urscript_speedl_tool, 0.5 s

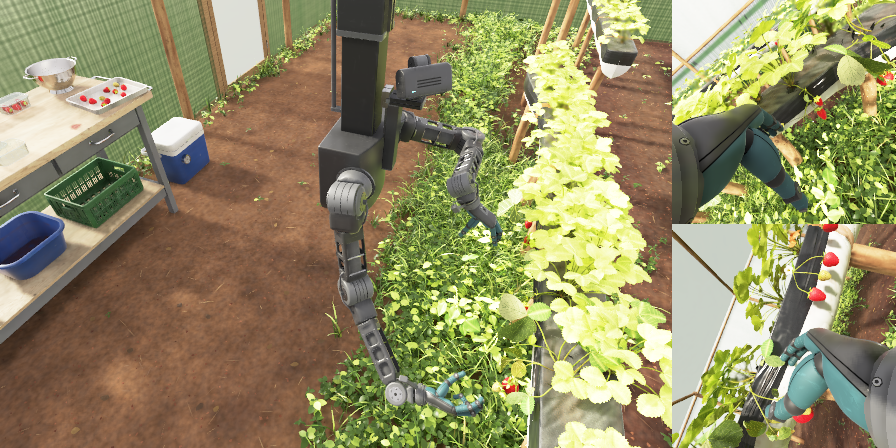R 402 1169 533, 85 -37 37, 40 0 -92, 72, tips 15 4 124, 24 90 125, 6 90 125, -10 40 66. L 503 1000 994, 0 100 0, -93 0 36, 96, tips 15 12 123, 21 -106 124, 4 -106 125, -13 -107 122. Base. Camera 1815, 0 68 73, 100 0 0

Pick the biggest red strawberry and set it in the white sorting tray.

speedl(in_tool([-0.055, 0.001, -0.021, 0.00, 0.00, 0.00]), a=5) # right
rq_move(65) # right
set_thumb([0.000, 0.000, 0.000]) # right
set_index([0.000, 0.000, 0.000]) # right
set_middle([0.000, 0.000, 0.000]) # right
set_ring([0.000, 0.000, 0.000]) # right
speedl(in_tool([0.000, -0.001, 0.058, 0.00, 0.00, 0.00]), a=5) # left
rq_move(0) # left
set_thumb([0.000, 0.000, 0.000]) # left
set_index([0.000, 0.000, 0.000]) # left
set_middle([0.000, 0.000, 0.000]) # left
set_ring([0.000, 0.000, 0.000]) # left
set_base([0.000, 0.000, 0.000])
